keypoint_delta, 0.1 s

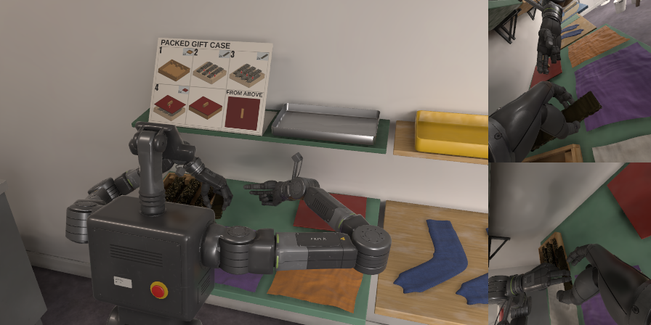R -17 858 1304, -97 10 22, 24 64 73, 63, tips 15 7 124, 24 86 125, 7 86 125, -10 40 66, -21 39 60. L -137 940 1328, 4 99 -13, -99 5 13, 36, tips 15 -21 125, 24 -72 126, 6 -71 125, -10 -43 56, -22 -42 51. Base. Camera 1788, -2 50 86, 100 5 0

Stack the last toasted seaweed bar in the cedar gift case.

R500500500502504504500498497t500500500i500500501m500500500l500500500 L494480509522494466494493479t500492499i500504499m500504499r500500500l500500500
